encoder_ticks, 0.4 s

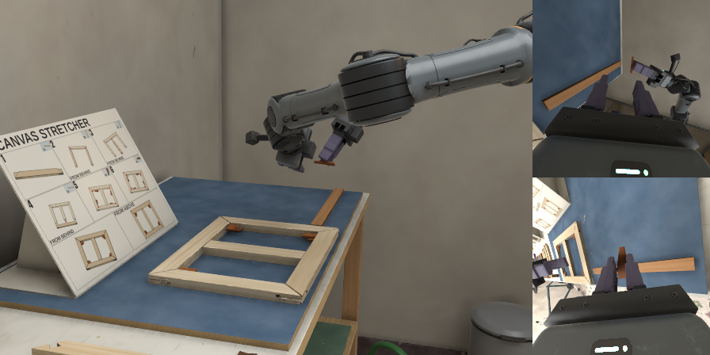R joints 77 38 -87 87 -45 3 -51, 610 -67 127, 28 60 -75, 20 -80 -56, 19. L joints 72 54 -89 94 -24 24 -40, 580 124 165, 26 -85 -45, -7 -48 87, 45. Torso joints 457. Base. Camera -83 1345 460, 51 -82 -24, -85 -53 1
2924,2477,1055,3036,1538,2084,1473,19,2871,2665,1037,3114,1777,2326,1598,45,457,0,0,2048

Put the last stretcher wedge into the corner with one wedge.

2764,2451,1170,2950,1730,2299,1518,12,2692,2584,1133,2973,1972,2562,1674,35,458,0,0,2048
